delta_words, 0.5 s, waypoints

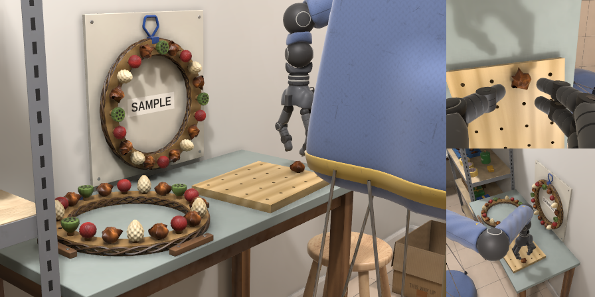R 216 446 1782, 1 100 -3, 67 -3 -74, 44, tips 0 -34 177, 15 33 178, -15 33 178. Base. Camera 546, 0 25 97, 100 0 0

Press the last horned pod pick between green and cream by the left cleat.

R right 1 down 18 tipaway 0 open 1t500500500i500501500m500500500 B500500499
